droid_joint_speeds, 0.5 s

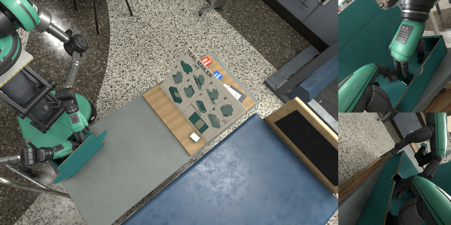R joints 58 55 -74 102 77 -37 -44, 503 -126 19, 30 -1 -95, 20 98 5, 40, tips 16 23 124, 24 78 125, 6 77 125, -10 40 66, -21 39 60. L joints 35 24 -51 110 19 -64 25, 481 -30 57, 13 -10 -99, -82 54 -16, 73, tips 15 -2 124, 24 -88 125, 6 -92 125, -10 -41 66, -22 -39 59. Torso joints 239. Base. Camera 910 -120 1141, -11 37 -92, 84 53 12

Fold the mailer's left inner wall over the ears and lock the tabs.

[0.00, 0.00, 0.00, 0.00, 0.00, 0.00, 0.00, 0.45, 0.000, -0.017, 0.001, 0.002, 0.002, -0.001, 0.000, 0.003, 0.001, 0.000, 0.000, 0.000, 0.000, 0.000, 0.000, 0.25, -0.01, -0.08, -0.20, 0.46, -0.19, -0.55, 0.22, 0.000, 0.000, 0.000, -0.001, -0.005, 0.000, 0.000, 0.002, 0.002, 0.000, 0.000, 0.000, 0.000, 0.000, 0.000, 0.000, 0.000, 0.000, 0.000]
